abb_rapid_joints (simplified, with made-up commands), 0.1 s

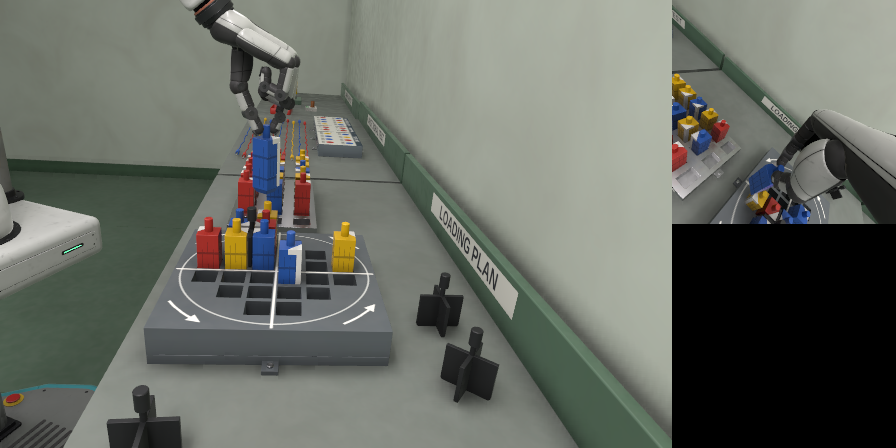R joints -26 -10 116 3 41 -30, 505 278 282, 4 5 -100, 80 60 6, 1, tips 21 49 176, 23 78 178, 10 64 89, -14 60 80, -31 60 72. Torso joints 461. Camera 907 -492 443, -29 88 -37, 94 34 7
MoveAbsJ [-26.0,-10.3,115.8,3.1,41.3,-29.8], v10, fine, tool0;
g_MoveTo 1.2;
Set_thumb [21.5,48.8,175.8];
Set_index [23.0,78.3,177.6];
Set_middle [9.5,64.4,89.2];
Set_ring [-14.1,60.3,79.8];
Set_little [-31.0,59.6,72.3];
Set_torso [461.0];

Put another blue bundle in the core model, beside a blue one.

MoveAbsJ [-19.7,-7.2,112.6,14.9,46.8,-52.8], v500, fine, tool0;
g_MoveTo 0.0;
Set_thumb [23.3,63.5,171.3];
Set_index [25.8,64.4,172.2];
Set_middle [9.4,64.5,89.2];
Set_ring [-14.7,60.0,80.3];
Set_little [-30.3,59.0,72.8];
